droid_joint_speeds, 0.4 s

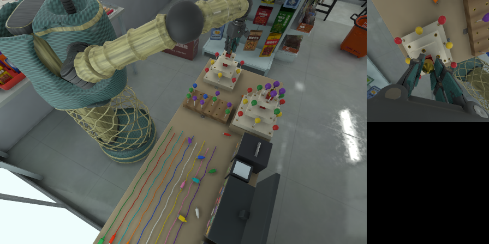R joints 122 14 55 81 -53 -72 -58, 827 23 1050, -1 1 -100, -95 -32 0, 24. Torso joints 602. Base. Camera 456 -845 1704, 6 51 -86, 100 -9 2

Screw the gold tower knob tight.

[0.11, -0.07, -0.18, 0.02, 0.17, 0.12, 1.04, 0.81, -0.001, 0.000, 0.000, 0.000]
